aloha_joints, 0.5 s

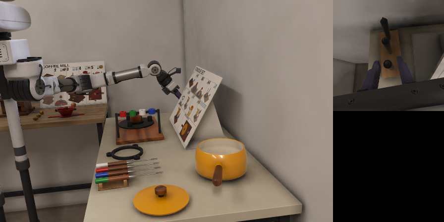R joints -71 81 78 75 111 62 -14, 885 368 88, 61 11 -78, 18 -98 0, 36. Torso joints 606. Base. Camera 626 -1205 445, 11 96 -25, 99 -12 -6
[-1.232, 1.405, 1.361, 1.311, 1.943, 1.074, -0.248, 0.32, 0.606, 0.000, 0.000, 0.000]

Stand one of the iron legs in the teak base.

[-1.219, 1.394, 1.369, 1.291, 1.957, 1.051, -0.244, 0.06, 0.606, 0.000, 0.000, 0.000]
